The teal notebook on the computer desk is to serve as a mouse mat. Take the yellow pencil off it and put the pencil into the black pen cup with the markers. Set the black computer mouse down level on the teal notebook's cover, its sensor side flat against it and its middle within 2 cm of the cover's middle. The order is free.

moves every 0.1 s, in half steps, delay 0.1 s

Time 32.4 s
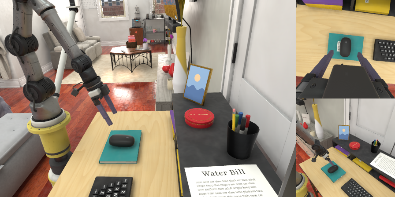C525 R461605424534594499496500400080e402484432

hold
R500500500
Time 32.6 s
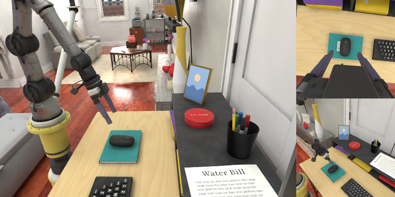C525 R461603424534594499496500400080e401483432

hold
hold
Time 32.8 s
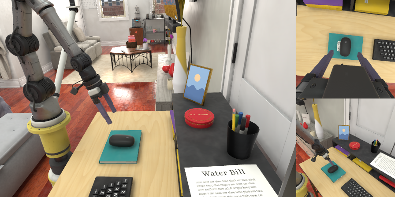C525 R461603424534594499496500400080e401483432

hold
hold
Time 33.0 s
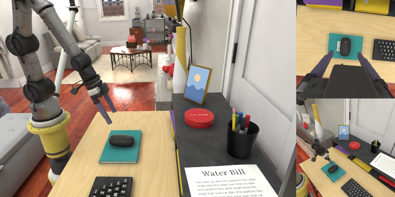C525 R461603424534594499496500400080e401483432

hold
hold
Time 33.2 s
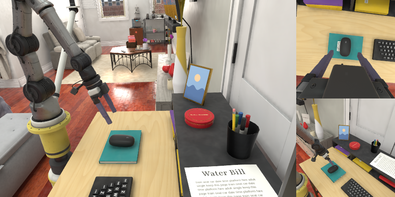C525 R461603424534594499496500400080e401483432

done
